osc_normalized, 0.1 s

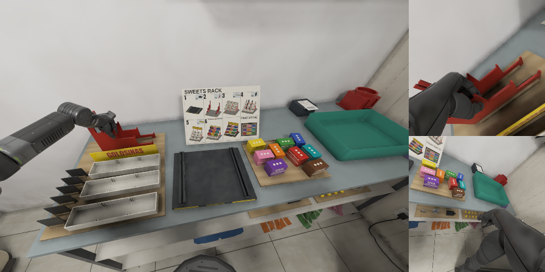R 166 -477 292, 0 0 -100, 95 -30 0, 96, tips 15 -12 123, 21 106 124, 4 106 125, -13 107 122, -28 104 102. L 575 496 122, -1 0 -100, -98 -20 1, 0, tips 16 -39 124, 20 -55 123, 2 -54 122, -10 -41 66, -21 -40 59. Base. Camera 85 8 612, 73 7 -68, 9 -100 0

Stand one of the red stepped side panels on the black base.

[0.000, 0.000, 0.000, 0.000, 0.000, 0.000, -1.00, 0.000, 0.000, 0.000, 0.000, 0.000, 0.000, 0.000, 0.000, 0.000, 0.000, 0.000, 0.000, 0.000, 0.000, 0.000, -0.001, 0.000, 0.065, 0.000, 0.000, 0.000, 1.00, 0.000, 0.000, 0.000, 0.000, 0.000, 0.000, 0.000, 0.000, 0.000, 0.000, 0.000, 0.000, 0.000, 0.000, 0.000, 0.000, 0.000, 0.000]
